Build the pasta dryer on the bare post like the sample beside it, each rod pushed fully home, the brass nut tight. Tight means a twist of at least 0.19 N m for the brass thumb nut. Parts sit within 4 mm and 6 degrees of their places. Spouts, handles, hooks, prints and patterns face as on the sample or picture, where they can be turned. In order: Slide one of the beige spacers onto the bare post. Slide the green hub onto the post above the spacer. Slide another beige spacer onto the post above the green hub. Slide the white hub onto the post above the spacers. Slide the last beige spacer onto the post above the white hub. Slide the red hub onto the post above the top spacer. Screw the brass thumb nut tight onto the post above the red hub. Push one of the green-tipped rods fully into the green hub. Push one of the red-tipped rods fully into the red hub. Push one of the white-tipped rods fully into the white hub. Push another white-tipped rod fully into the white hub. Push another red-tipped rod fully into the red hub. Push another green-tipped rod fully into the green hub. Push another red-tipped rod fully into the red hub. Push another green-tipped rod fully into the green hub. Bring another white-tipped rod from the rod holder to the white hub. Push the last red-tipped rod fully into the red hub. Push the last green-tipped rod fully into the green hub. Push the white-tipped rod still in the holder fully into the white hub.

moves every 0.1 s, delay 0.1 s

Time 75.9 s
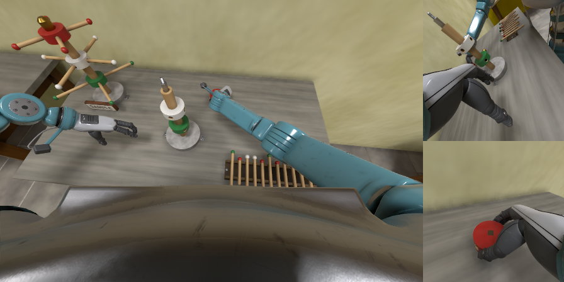C565 R506644381462581545577500564070t515506625i521591626m504592625e547586287 L414617305500600500406500465094t515508624i521399625m504398626e364539241 E500565

Rt503540493i500473498
Rt502535494i500477498m500486498
Rt501531496i500480499m500488499
Rt501528497i499482499m500489499
Rt501523498i499485500m500491500
R500498500t501519499i500488500m500493500
R499487499500498500500t500517499i500489500e512499503
R498474498500496500500t500515499i500490500m500493499e522499505
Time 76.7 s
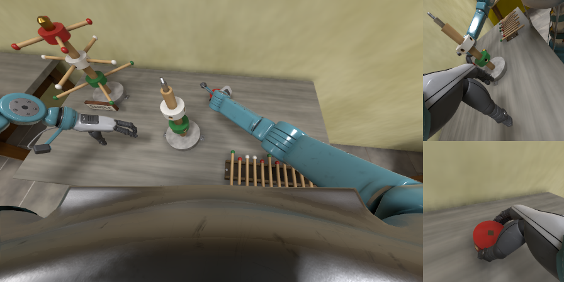C565 R506644381462581545576500565071t515505625i521590626m504591625e547586287 L414617305500600500406500465094t515508624i521399625m504398626e364539241 E500565

R494464495499490500500t500514499i500491500m500494499e528499505
R489459491498485499500t501514500e529497504
R487458489497482499500t501512500i500494500m500496500
R486460489497480499500t500509500i500495500m500497500
R487461490498480500500t500508500i500497500
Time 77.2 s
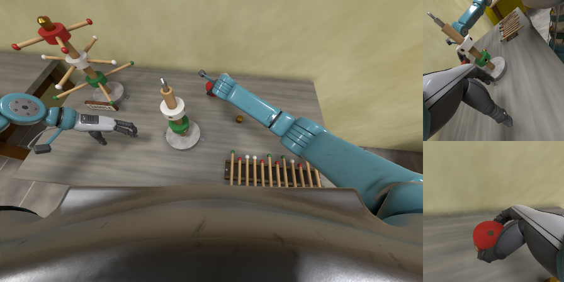C565 R501624376454583532559502581072t515504624i521590625m504591625e561585290 L414617305500600500406500465094t515508624i521399625m504398626e364539241 E500565

R487462490498481500500t500507500
R487463489498481500500t500506500m500497500e515484511
R486464489498480500500t500505501i500497501m500498500e514482512
R487464489499480501500i500498501e511482511
R487464488499481501500e509483509
